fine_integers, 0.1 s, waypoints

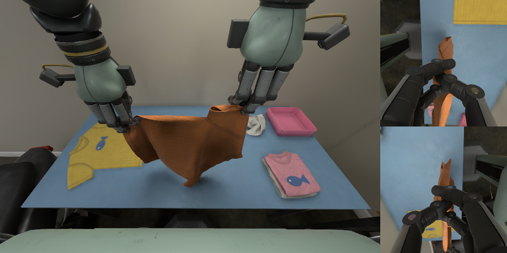R 346 -111 438, 0 1 -100, -100 0 0, 0, tips 0 5 139, 23 -8 140, 0 17 150, -23 -9 140. L 346 155 378, 1 0 -100, 100 0 1, 0, tips 0 -5 140, 23 8 140, 0 -17 150, -23 6 142. Base. Head 0 49. Camera 131 1 603, 66 0 -75, 0 -100 0
34590,-11120,43825,-22125,22203,35,0,0,499,13917,2303,-847,13972,0,1733,14956,-2303,-896,14002,34593,15484,37803,22099,22158,106,0,0,-481,13957,2303,830,14043,0,-1665,14965,-2303,646,14153,0,0,0,17,8492

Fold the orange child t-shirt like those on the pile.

30985,-11143,44271,-22152,22220,93,0,0,1843,12941,2303,-875,13953,0,-974,13848,-2303,-924,13983,30885,15444,38213,22126,22186,41,0,0,-1871,12955,2303,753,14046,0,988,13891,-2303,888,14024,40,-28,0,46,8503
